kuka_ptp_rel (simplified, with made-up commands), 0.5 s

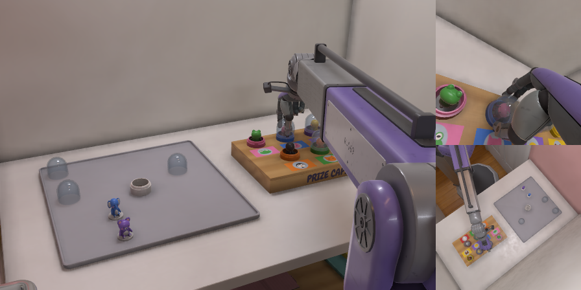R joints 58 85 241 1 -48 -2, 499 -697 76, 0 0 -100, 55 -84 0, 42, tips 15 16 122, 24 72 123, 6 74 123, -8 29 65, -17 31 57. Torso joints 641. Base. Camera 60 447 605, 44 -78 -43, -87 -49 0

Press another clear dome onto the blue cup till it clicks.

PTP_REL {A1 0.05, A2 -0.36, A3 0.4, A4 0.04, A5 0.35, A6 -0.07}
GRIP(26.9)
SET_thumb({thumb_x -0.1, thumb_y -0.7, thumb_z 1.0})
SET_middle({middle_x -0.3, middle_y -1.0, middle_z -0.1})
